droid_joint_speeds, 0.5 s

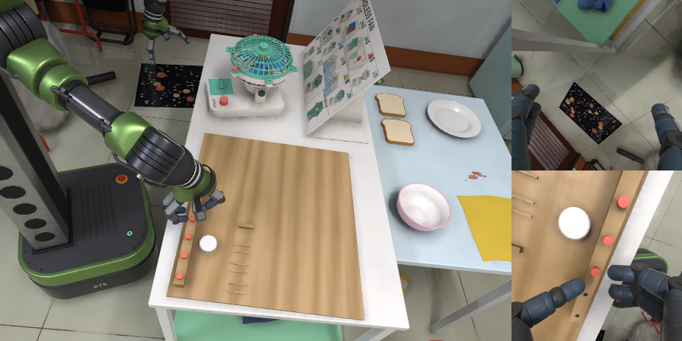R joints 51 -9 90 33 -62 116, 336 -464 859, -5 0 -100, -100 -3 5, 23, tips 0 -21 130, 12 19 131, -12 19 131. L joints 14 1 62 0 -80 1, 420 307 750, 37 11 -92, -89 -25 -39, 126, tips 0 75 145, 12 -74 147, -12 -74 147. Torso joints 806. Base. Camera 258 -885 1578, 28 55 -79, 94 -32 11

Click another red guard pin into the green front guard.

[0.00, 0.04, -0.15, 0.04, 0.09, -0.07, 0.82, 0.000, 0.000, 0.000, 0.000, 0.000, 0.000, 0.000, 0.000, 0.000, 0.00, 0.00, 0.00, 0.00, 0.00, 0.00, 0.00, 0.000, 0.000, 0.000, 0.000, 0.000, 0.000, 0.000, 0.000, 0.000, 0.000, 0.000, 0.000, 0.000]
